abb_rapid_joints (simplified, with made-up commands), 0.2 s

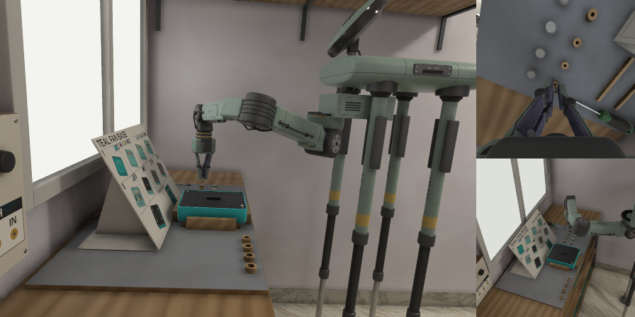R joints -44 107 90 112 74 84 -3, 670 -102 834, 0 0 -100, 90 44 0, 7. Torso joints 586. Base. Camera 600 1152 1144, -5 -98 -19, -100 4 6
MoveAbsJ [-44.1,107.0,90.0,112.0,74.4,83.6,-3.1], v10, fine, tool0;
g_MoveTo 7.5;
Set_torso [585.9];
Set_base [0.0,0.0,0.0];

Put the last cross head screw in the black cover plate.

MoveAbsJ [-46.9,109.2,85.3,110.4,70.6,87.6,-21.5], v300, fine, tool0;
g_MoveTo 0.0;
Set_base [0.0,-0.1,0.0];
